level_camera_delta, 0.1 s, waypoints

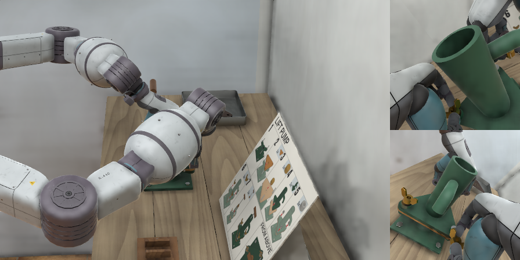R 4 852 1595, 1 100 5, -5 -5 100, 5, tips 24 39 133, 27 72 136, 9 55 80. L -75 864 1741, 3 100 2, -97 3 -24, 4, tips 24 -39 133, 27 -72 135, 9 -55 80. Base. Camera 944, 0 43 90, 100 -1 0

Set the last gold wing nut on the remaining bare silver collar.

R498495530499500500495t500503499i501498498m500500500 L501500500500501501496t501496499i501503499m500500500 B500500500
